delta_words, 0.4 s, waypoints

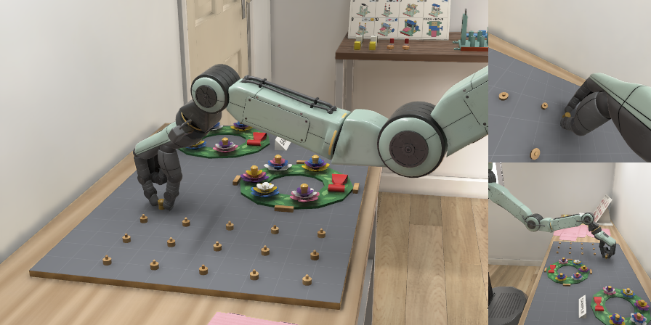R -175 514 1188, -3 100 1, -83 -3 56, 4, tips 19 37 149, 22 68 150, 8 52 87, -13 48 78. Camera 550, -1 35 94, 100 3 0

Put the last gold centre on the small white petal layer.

R right 6 up 38 away 1 close 2t500502500i500498499m500500500r500500500
